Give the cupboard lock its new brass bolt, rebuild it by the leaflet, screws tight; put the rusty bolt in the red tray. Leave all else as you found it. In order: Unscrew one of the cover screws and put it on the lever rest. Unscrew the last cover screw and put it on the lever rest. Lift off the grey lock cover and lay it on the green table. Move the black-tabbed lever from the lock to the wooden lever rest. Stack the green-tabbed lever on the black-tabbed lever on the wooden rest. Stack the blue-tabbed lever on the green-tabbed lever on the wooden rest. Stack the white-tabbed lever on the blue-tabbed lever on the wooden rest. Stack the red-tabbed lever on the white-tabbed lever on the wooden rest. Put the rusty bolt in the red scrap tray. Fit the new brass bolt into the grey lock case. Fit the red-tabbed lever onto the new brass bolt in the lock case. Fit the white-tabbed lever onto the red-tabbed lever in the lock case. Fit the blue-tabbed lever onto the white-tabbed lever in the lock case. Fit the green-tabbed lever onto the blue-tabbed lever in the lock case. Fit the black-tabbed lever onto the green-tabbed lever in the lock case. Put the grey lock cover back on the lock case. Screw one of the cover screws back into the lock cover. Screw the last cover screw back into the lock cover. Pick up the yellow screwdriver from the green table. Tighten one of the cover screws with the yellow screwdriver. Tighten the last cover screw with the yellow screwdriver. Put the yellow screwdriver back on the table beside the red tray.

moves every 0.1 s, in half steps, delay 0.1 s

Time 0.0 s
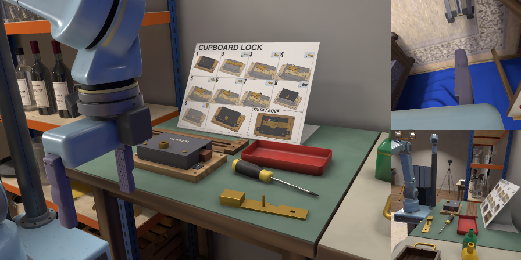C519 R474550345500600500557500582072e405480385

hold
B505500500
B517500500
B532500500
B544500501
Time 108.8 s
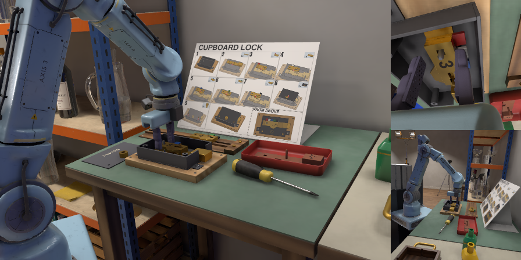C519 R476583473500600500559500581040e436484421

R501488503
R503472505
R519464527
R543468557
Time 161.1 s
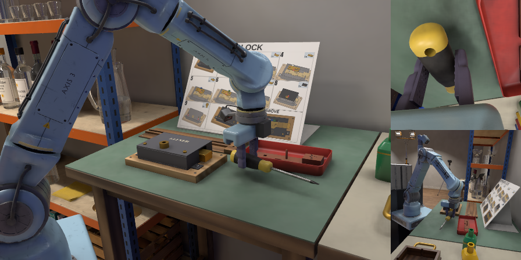C519 R526586441500600500570500572033e460493415

R420418480497450529500
R402432472498436535500
R390444468496428539500
R387450465496426541500
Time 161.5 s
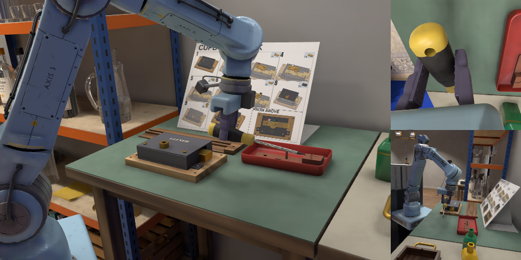C519 R510566436482598496540511591033e450486409

R389452466496426541500
R387450465496426541500
R388448463496426541500
R392448464494426540500
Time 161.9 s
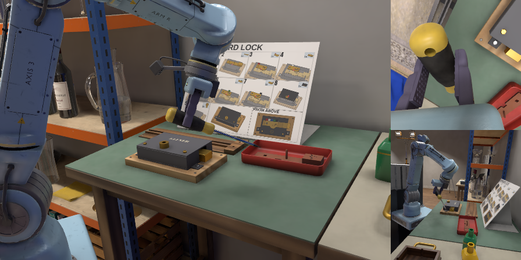C519 R486555429462590477482517597033e437482406

R395452466494426540500
R403464470496428539500
R417484478496438534500
R454516494497462522500
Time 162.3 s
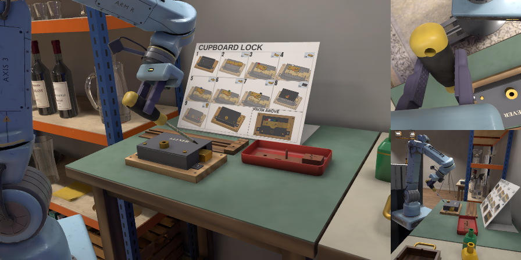C519 R463545421457577452431507572033e422478403

R489542507499484510500
R507548511
R507538511
R502520507
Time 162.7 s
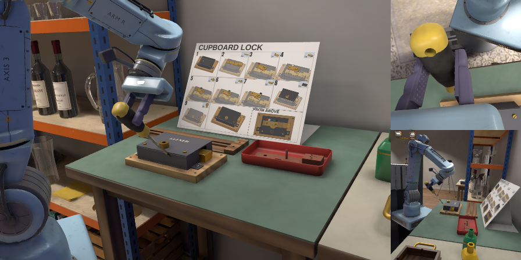C519 R458551421459571443419499558033e423479405

hold
R500500500
hold
R502500501
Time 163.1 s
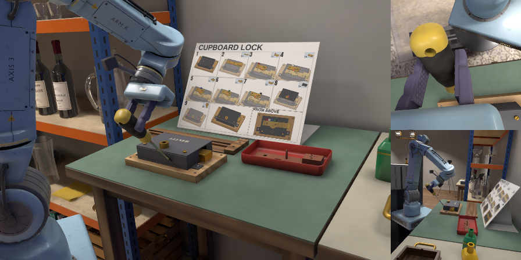C519 R458554422459572443419500558033e425479406

R505494510503500497500
R513488519508500494500
R522480530516498488500
R528472538521498486500
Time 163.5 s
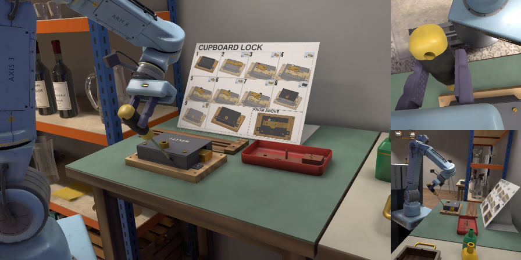C519 R460553424460574445419500559033e425479406

R531470543524500482500
R532474545524500482500
R536478547527500481500
R537482549527502479500
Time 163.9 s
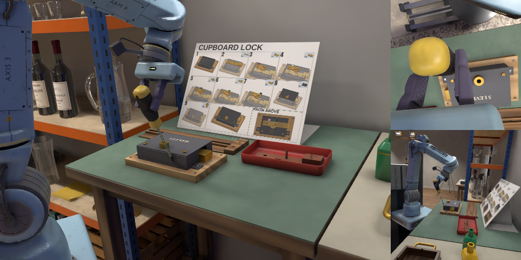C519 R467547434471587460418499558031e423479405

R537486551527502479500
R535490549527500479500
R528494538522500482500
R520496525516500488500
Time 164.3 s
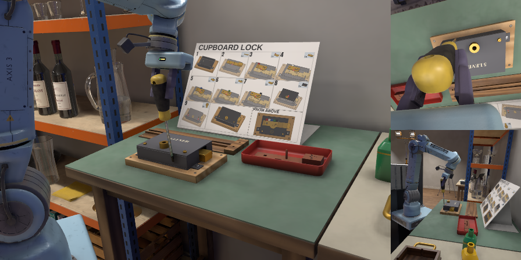C519 R474544444482595475418499558032e423479405

R510498514511500493500
hold
hold
R499490497
